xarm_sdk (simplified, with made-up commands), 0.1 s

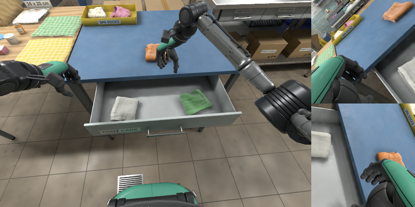R 583 -103 874, -18 -16 -97, 71 66 -24, 56, tips 15 11 124, 21 82 125, 4 82 125, -12 83 122, -27 85 109. L 482 243 897, 14 -3 -99, -97 18 -14, 37, tips 15 -21 124, 21 -72 125, 4 -73 125, -12 -73 122, -28 -75 109. Base. Head -5 47. Camera 136 -13 1267, 57 -5 -82, -8 -100 1
right.set_servo_cartesian([583.4, -102.7, 874.5, -166.0, -0.2, 132.9])
right.set_gripper_position(498)
right.move_thumb(15.0, 10.9, 124.3)
right.move_index(20.6, 81.9, 125.0)
right.move_middle(3.9, 82.5, 125.4)
right.move_ring(-12.2, 82.9, 122.0)
right.move_little(-27.3, 84.8, 109.4)
left.set_servo_cartesian([482.4, 242.7, 897.2, -171.9, -0.2, -100.2])
left.set_gripper_position(325)
left.move_thumb(15.2, -21.0, 124.1)
left.move_index(21.0, -72.5, 125.3)
left.move_middle(3.9, -72.8, 125.4)
left.move_ring(-12.3, -73.2, 121.9)
left.move_little(-27.5, -74.6, 109.0)
base.move(0.0, 0.0, 0.0)
head.move(-4.6, 47.0)

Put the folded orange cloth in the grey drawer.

right.set_servo_cartesian([603.0, -97.6, 877.2, -168.6, 0.1, 125.4])
right.set_gripper_position(496)
right.move_thumb(14.8, 10.8, 124.2)
right.move_middle(3.9, 82.1, 125.5)
right.move_ring(-12.2, 83.1, 122.0)
right.move_little(-27.4, 84.5, 109.6)
left.set_servo_cartesian([480.1, 247.6, 898.3, -171.9, -0.2, -100.0])
left.set_gripper_position(326)
left.move_thumb(15.1, -21.1, 124.1)
left.move_index(21.0, -72.4, 125.3)
left.move_middle(3.8, -73.3, 125.6)
left.move_ring(-12.2, -73.3, 121.9)
left.move_little(-27.7, -74.1, 109.4)
base.move(0.2, 0.0, 0.0)
